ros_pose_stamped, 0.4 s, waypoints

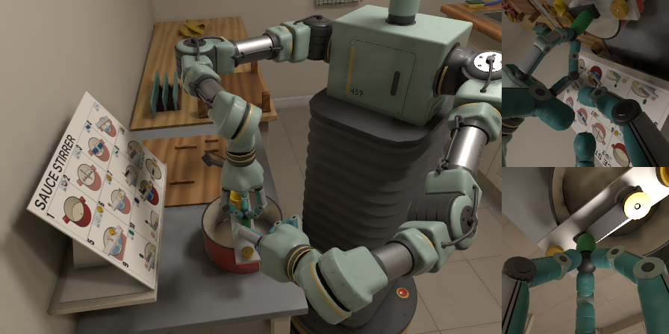R 511 -75 194, 0 0 -100, -95 31 0, 12, tips 0 -13 145, 12 7 145, -13 8 145. L 588 34 256, -28 -84 -47, 39 35 -85, 10, tips 0 0 147, 16 -10 108, -16 -10 108. Base. Camera 926 350 788, -57 -54 -62, -67 74 -3
right_pose: {position: {x: 0.5114, y: -0.0749, z: 0.1940}, orientation: {x: -0.587, y: 0.810, z: 0.000, w: 0.002}}
right_gripper: {position: 0.0123}
right_thumb: {thumb_x: 0.0000, thumb_y: -0.0127, thumb_z: 0.1455}
right_index: {index_x: 0.0122, index_y: 0.0074, index_z: 0.1455}
right_middle: {middle_x: -0.0134, middle_y: 0.0078, middle_z: 0.1454}
left_pose: {position: {x: 0.5876, y: 0.0336, z: 0.2563}, orientation: {x: -0.247, y: -0.820, z: 0.516, w: 0.015}}
left_gripper: {position: 0.0095}
left_thumb: {thumb_x: 0.0000, thumb_y: 0.0004, thumb_z: 0.1468}
left_index: {index_x: 0.0162, index_y: -0.0096, index_z: 0.1085}
left_middle: {middle_x: -0.0163, middle_y: -0.0098, middle_z: 0.1084}
base: {forward: 0.0000, left: 0.0000, turn_left: 0.000}

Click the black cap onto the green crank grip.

right_pose: {position: {x: 0.5109, y: -0.0758, z: 0.1977}, orientation: {x: -0.586, y: 0.810, z: 0.000, w: 0.000}}
right_gripper: {position: 0.0000}
right_thumb: {thumb_x: -0.0010, thumb_y: 0.0054, thumb_z: 0.1354}
right_index: {index_x: -0.0115, index_y: -0.0039, index_z: 0.1305}
right_middle: {middle_x: 0.0119, middle_y: -0.0063, middle_z: 0.1272}
left_pose: {position: {x: 0.5877, y: 0.0335, z: 0.2562}, orientation: {x: -0.247, y: -0.820, z: 0.515, w: 0.015}}
left_gripper: {position: 0.0099}
left_thumb: {thumb_x: 0.0000, thumb_y: -0.0004, thumb_z: 0.1463}
left_index: {index_x: 0.0161, index_y: -0.0096, index_z: 0.1081}
left_middle: {middle_x: -0.0160, middle_y: -0.0097, middle_z: 0.1083}
base: {forward: -0.0001, left: 0.0000, turn_left: 0.000}
